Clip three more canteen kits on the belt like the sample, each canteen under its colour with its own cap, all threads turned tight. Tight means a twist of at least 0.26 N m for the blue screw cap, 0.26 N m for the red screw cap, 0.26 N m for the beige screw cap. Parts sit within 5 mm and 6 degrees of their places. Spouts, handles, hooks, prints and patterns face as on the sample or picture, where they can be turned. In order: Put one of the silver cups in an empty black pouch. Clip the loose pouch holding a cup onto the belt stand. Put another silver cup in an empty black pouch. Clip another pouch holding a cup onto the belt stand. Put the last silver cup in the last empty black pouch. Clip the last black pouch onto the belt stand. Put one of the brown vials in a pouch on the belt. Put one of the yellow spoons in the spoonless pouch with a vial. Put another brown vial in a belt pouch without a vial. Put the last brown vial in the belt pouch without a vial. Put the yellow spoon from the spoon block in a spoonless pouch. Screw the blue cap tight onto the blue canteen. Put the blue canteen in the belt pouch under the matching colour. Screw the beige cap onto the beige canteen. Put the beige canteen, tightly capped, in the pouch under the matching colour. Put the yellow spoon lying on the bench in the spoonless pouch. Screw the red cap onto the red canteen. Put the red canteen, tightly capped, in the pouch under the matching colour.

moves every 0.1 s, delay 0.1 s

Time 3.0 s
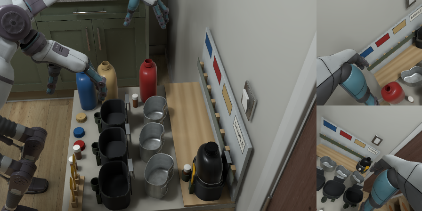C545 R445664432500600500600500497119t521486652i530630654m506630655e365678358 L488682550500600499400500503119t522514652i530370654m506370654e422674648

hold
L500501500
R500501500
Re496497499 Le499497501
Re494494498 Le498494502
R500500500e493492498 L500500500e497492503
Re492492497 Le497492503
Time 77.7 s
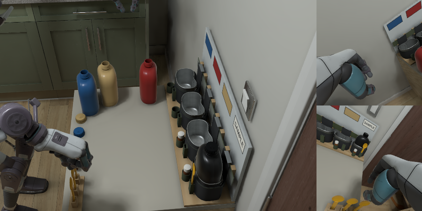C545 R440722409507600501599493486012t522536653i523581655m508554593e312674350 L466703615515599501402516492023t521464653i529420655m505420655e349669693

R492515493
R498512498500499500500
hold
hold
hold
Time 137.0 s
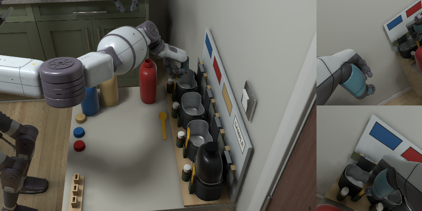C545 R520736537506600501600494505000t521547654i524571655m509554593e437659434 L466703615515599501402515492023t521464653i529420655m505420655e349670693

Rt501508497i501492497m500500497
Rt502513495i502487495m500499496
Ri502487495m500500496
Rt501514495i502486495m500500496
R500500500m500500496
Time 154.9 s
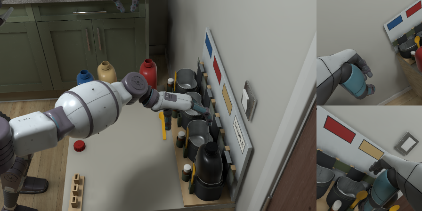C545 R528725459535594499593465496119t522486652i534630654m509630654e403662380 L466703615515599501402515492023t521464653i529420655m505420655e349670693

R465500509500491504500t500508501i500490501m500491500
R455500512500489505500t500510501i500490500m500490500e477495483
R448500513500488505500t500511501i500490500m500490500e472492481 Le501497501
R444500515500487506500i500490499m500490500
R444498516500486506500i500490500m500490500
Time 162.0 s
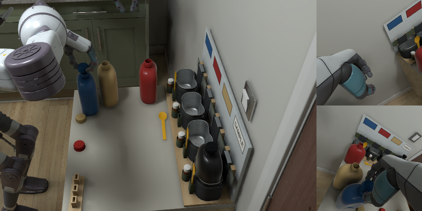C545 R427716525500600500599500485034t521530653i534585655m509583654e427638419 L466703615515599501402515492023t521464653i529420655m505420655e349670693

R501512501501500501500
R500515501
R500514500e502505502
R500513500e502503503
R500511500500501499500e503504504
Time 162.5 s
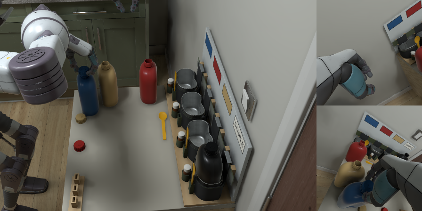C545 R428722525499600500599501485034t521530653i534585655m509583654e428641420 L466703615515599501402515492023t521464653i529420655m505420655e349670693

R499510500500507500500e507507510
R500509500499514501500e510502520
R500509501499524501500e511482535
R500509501499533501500e507460549
R500509501499542501500e504452558
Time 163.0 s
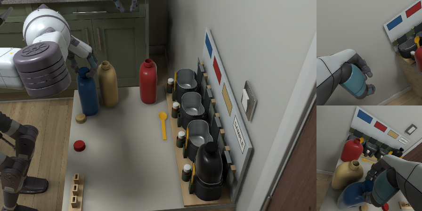C545 R428722525500600501595500468034t521529653i534584654m509583653e430639426 L465703615515599501402515492023t521464653i529420655m505420655e349670693

R500509501499549501500e501455559
R501509501499552501500e503474552
R501509501499553501500e507495538
R501509501499552501500e510511524
R502509500500552501500e508513514
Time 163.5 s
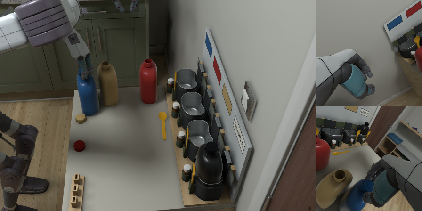C545 R427723525501600501543501410034t520530653i534584654m509583653e430621450 L465703616516599501402516492023t521464653i529420655m505420655e349669693

R502509500500552501500e507514505
R502509500500553502500e505512498
R502509500500553502500
R502509500500553501500
R502509500500552501500
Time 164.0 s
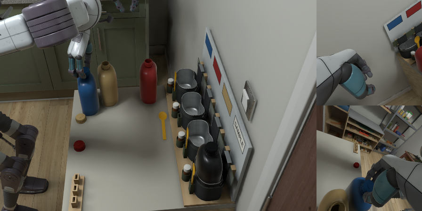C545 R427723526501600500456501410034t520530653i534584654m509583653e432624451 L465703616516599501402516492023t521464653i529420655m505420655e349669693

R502509499501552501500e499518467
R502509499501553501500
R502509498501552501500
R502509498501547501500
R502509498501540501500e488503466
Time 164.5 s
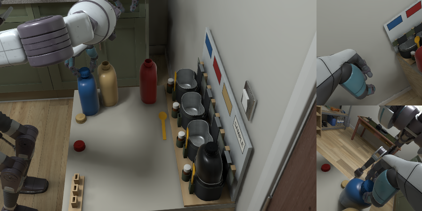C545 R428723526501600500403500478034t520530653i534584654m509583653e431629436 L465703615516599501402516492023t521464653i529420655m505420655e349669693

R502509498501531501500
R501508498501522500500
R501505498501512500500
R501503499t504528492i498486497m499488496
R501501499t501510498i499495499m500496499
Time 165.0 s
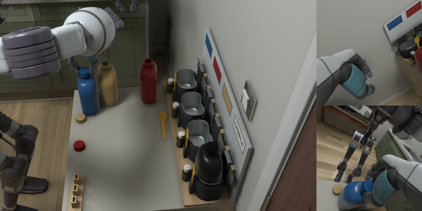C545 R428723526500600500403500525034t520530653i534584654m509583653e426628424 L465703615516599501402516492023t521464653i529420655m505420655e349670693

R500500499t500499500i500500499m501500500
Ri500501500m501500500
Rm500501500
Rt500500499i500501500
Rt500498500i500503500m500503500
Rt501494500i499507500m500508500
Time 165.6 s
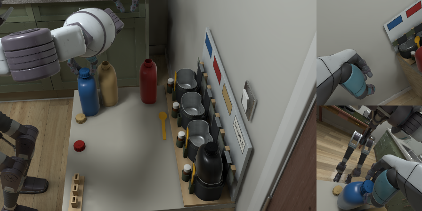C545 R428723525500600501403500526039t520527653i534586654m509585654e425629423 L466703615515599501402516492023t521464653i529420655m505420655e349670693

Rt501491500i499511500m500513500
Rt501494500i500507500m500509500
hold
R500499500500494500500
R501498500500485500500
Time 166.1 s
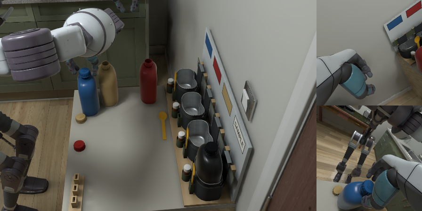C545 R428723525500600501403500526058t521519653i534597654m509597654e425629423 L466703615515599501402515492023t521464653i529420655m505420655e349670693

R501498501500475500500t501501500
R500499501500467500500e512501527
R499501501499459500500
R500501501499452499500
R500501501499449499500e511497538
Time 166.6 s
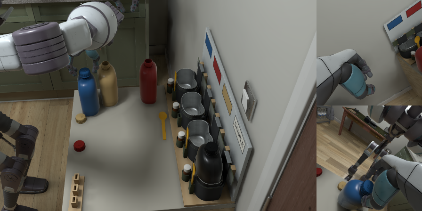C545 R428722525500600502402500481057t521519653i534597654m509597654e430630433 L466703615515599501402515492023t521464653i529420655m505420655e349669693

R499500501499448499500
R499500501499448499500
R499500500499448499500e503494524
R499500500499448499500
R499500500499448499500e499491511
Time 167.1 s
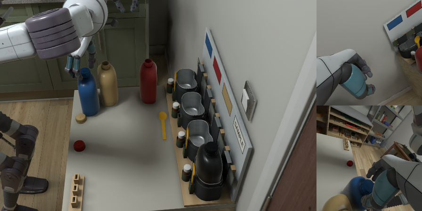C545 R428722526499600501452501412057t521519653i534597654m509597654e433629448 L466703615515599501402515492023t521464653i529420655m505420655e349669693

R499500500500448499500
R499500500500448499500e495489497
R499500499500448499500
R499500499500448499500t500501500i500498500m500499500
R499500499501448499500t500503500i500497500m500496500e490495469
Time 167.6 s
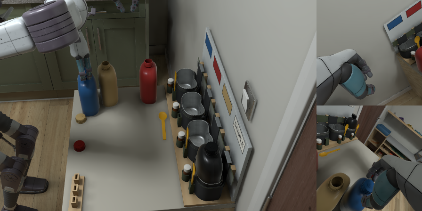C545 R428722526499600500539501408057t521519653i534597654m509597654e432625449 L466703615515599501402515492023t521464653i529420655m505420655e349669693

R499500499501448499500t500509500i499496500m500497500
R499499499501453499500t500501500i500499500m500500501e485496459
R499500499501460499500t500501500i500499500m500499500
R500500499501470499500t500498500m500499500
R500500500501478500500
